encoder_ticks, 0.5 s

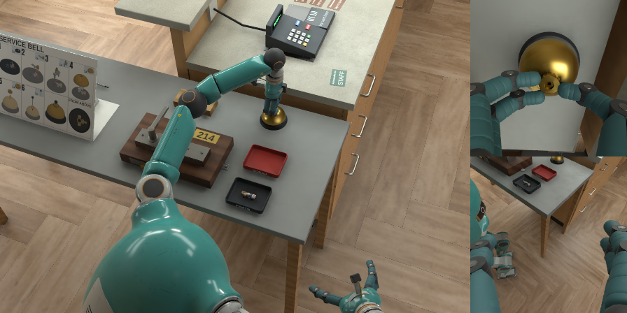R joints 5 92 80 105 -35 92 -124, 344 -323 271, 28 78 -56, 96 -26 11, 126, tips 0 -75 146, 12 74 147, -12 74 147. L joints 124 71 -74 56 -84 102 50, 642 385 59, 1 -1 -100, 81 58 0, 15, tips 0 19 129, 12 -16 131, -12 -11 130. Torso joints 304. Base. Camera -147 -720 1520, 30 54 -79, 84 -54 -5
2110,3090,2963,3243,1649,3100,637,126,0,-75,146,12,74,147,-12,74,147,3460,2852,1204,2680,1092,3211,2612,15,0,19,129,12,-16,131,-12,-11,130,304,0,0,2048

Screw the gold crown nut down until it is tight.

2110,3090,2963,3243,1649,3100,637,126,0,-75,146,12,74,147,-12,74,147,3442,2860,1236,2700,1080,3217,1894,0,0,11,126,12,-9,128,-12,-7,127,304,0,0,2048
